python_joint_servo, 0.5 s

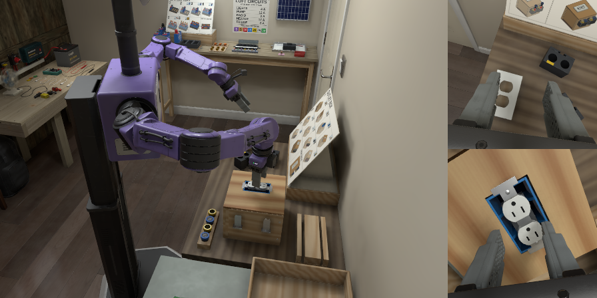R joints 114 56 56 115 77 79 -114, 461 -210 192, 2 11 -99, 58 81 10, 44. L joints 110 83 61 131 41 60 32, 507 276 236, 63 -13 -77, -21 -98 0, 51. Torso joints 822. Base. Camera 199 -1162 934, 12 84 -54, 99 -14 1
right.servo_j([1.991, 0.981, 0.980, 2.004, 1.349, 1.374, -1.992])
right.gripper.move(0.044)
left.servo_j([1.921, 1.443, 1.071, 2.290, 0.713, 1.055, 0.557])
left.gripper.move(0.051)
torso.move(0.822)
base.move(0.000, 0.000, 0.000)

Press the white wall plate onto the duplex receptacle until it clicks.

right.servo_j([1.977, 1.224, 1.014, 2.071, 1.371, 1.245, -1.542])
right.gripper.move(0.047)
left.servo_j([1.921, 1.443, 1.071, 2.289, 0.713, 1.056, 0.556])
